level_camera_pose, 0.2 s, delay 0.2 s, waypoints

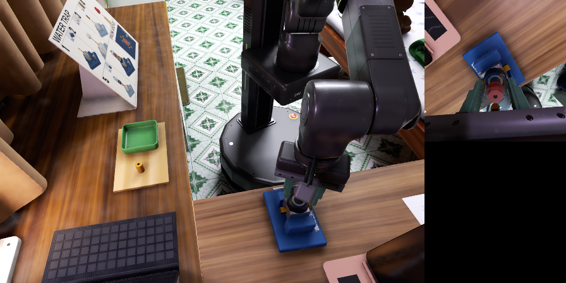R 144 478 273, 0 100 0, -94 0 34, 40. Camera 1335, -5 75 66, 100 6 0
R536620318500600500406500534040

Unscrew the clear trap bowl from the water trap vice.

R536620318500600501406500534052
